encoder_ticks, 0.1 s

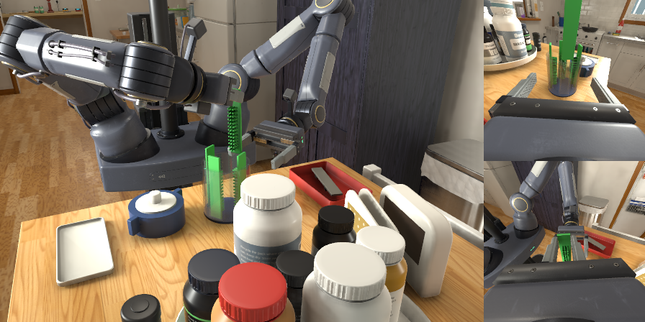R joints 10 53 45 62 16 92 -93, 474 19 245, -53 76 -37, 82 57 1, 25. L joints 43 36 32 126 86 42 14, 446 80 96, 45 -88 -17, -89 -46 -1, 110. Torso joints 507. Base. Camera 1164 -244 443, -84 35 -41, 39 92 -2
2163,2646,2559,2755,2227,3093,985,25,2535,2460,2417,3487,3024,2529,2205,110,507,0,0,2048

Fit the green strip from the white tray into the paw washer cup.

2163,2647,2559,2754,2227,3094,986,0,2561,2488,2437,3583,3265,2542,1955,110,507,0,0,2048
